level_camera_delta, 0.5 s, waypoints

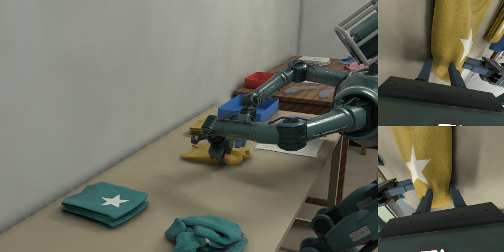R 202 645 1755, -26 77 -58, 33 64 70, 42. L 141 644 1651, 29 76 58, 32 -65 69, 40. Base. Camera 676, 0 30 95, 100 0 0

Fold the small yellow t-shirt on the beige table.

R500501499500500500500 L500501501500500500503 B500500500
